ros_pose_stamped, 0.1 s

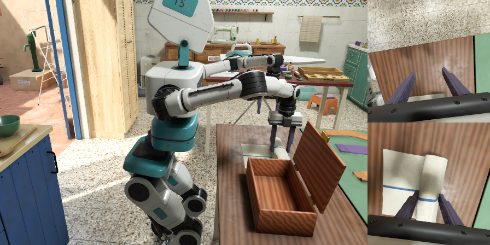R 506 -41 44, 0 0 -100, 100 7 0, 56. L 470 219 117, -1 0 -100, 100 6 -1, 77. Base. Camera 271 -1175 620, -15 91 -39, 99 17 1
right_pose: {position: {x: 0.5059, y: -0.0409, z: 0.0438}, orientation: {x: 0.684, y: 0.730, z: -0.002, w: 0.000}}
right_gripper: {position: 0.0555}
left_pose: {position: {x: 0.4704, y: 0.2187, z: 0.1172}, orientation: {x: -0.684, y: -0.729, z: 0.002, w: 0.003}}
left_gripper: {position: 0.0775}
base: {forward: 0.0000, left: 0.0000, turn_left: 0.000}

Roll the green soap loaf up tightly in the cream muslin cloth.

right_pose: {position: {x: 0.5062, y: -0.0409, z: 0.0438}, orientation: {x: 0.684, y: 0.730, z: -0.002, w: 0.000}}
right_gripper: {position: 0.0455}
left_pose: {position: {x: 0.4702, y: 0.2188, z: 0.1169}, orientation: {x: -0.684, y: -0.729, z: 0.002, w: 0.003}}
base: {forward: -0.0001, left: 0.0000, turn_left: 0.000}
